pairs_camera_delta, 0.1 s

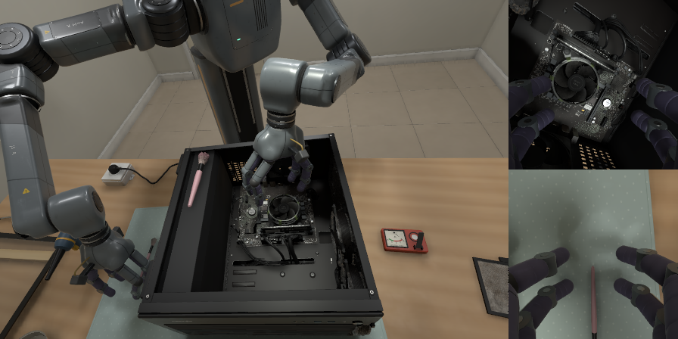R -332 302 653, 12 84 52, -98 2 19, 54, tips 22 -37 176, 22 37 176, -22 35 176, -22 -35 176. L 56 46 631, 0 82 58, -90 26 -36, 100, tips 22 60 176, 22 -59 176, -22 -59 176, -22 60 176. Camera 681, -16 -64 -75

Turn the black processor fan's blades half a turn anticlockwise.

R: position x=-2 y=-24 z=-16 rotation rx=-0.7 ry=-0.1 rz=+0.1 grip=-1 thumb thumb_x=+0 thumb_y=+0 thumb_z=+0 index index_x=+0 index_y=-1 index_z=+0 middle middle_x=+0 middle_y=+0 middle_z=+0 ring ring_x=+0 ring_y=+0 ring_z=+0 | L: position x=+0 y=+0 z=+0 grip=+1 thumb thumb_x=+0 thumb_y=+0 thumb_z=+0 middle middle_x=+0 middle_y=+0 middle_z=+0 ring ring_x=+0 ring_y=+0 ring_z=+0
